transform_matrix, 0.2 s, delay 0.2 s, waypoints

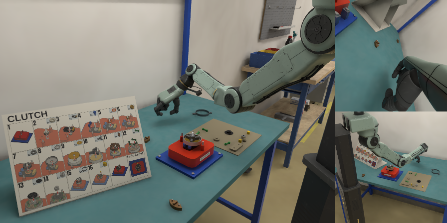R 702 287 49, 24 8 -97, -22 98 3, 22, tips 22 27 129, 23 85 130, 8 53 89, -13 49 80. Base. Camera -488 536 587, 90 -20 -39, -20 -98 3
matrix: -0.947 -0.219 0.236 0.702 -0.205 0.975 0.085 0.287 -0.249 0.032 -0.968 0.049; gripper: 0.022; thumb: 0.022 0.027 0.129; index: 0.023 0.085 0.130; middle: 0.008 0.053 0.089; ring: -0.013 0.049 0.080
base: 0.000 0.000 0.000

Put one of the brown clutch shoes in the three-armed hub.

matrix: -0.949 -0.212 0.232 0.703 -0.199 0.977 0.078 0.288 -0.244 0.028 -0.970 0.048; ring: -0.013 0.049 0.078
base: 0.058 0.005 0.183
